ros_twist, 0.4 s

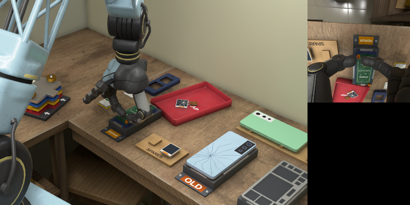R 618 140 49, 0 2 -100, 15 99 2, 10, tips 0 -18 158, 30 125 157, 0 15 161, -30 118 162. Camera -268 -545 806, 70 47 -53, 57 -82 2

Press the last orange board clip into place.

twist: {linear: {x: -0.002, y: -0.022, z: -0.001}, angular: {x: -0.06, y: 0.02, z: 0.00}}
gripper: {position: 0.010}
thumb: {thumb_x: 0.000, thumb_y: 0.000, thumb_z: 0.000}
index: {index_x: 0.000, index_y: 0.000, index_z: 0.000}
middle: {middle_x: 0.000, middle_y: 0.000, middle_z: 0.000}
ring: {ring_x: 0.000, ring_y: -0.005, ring_z: 0.004}
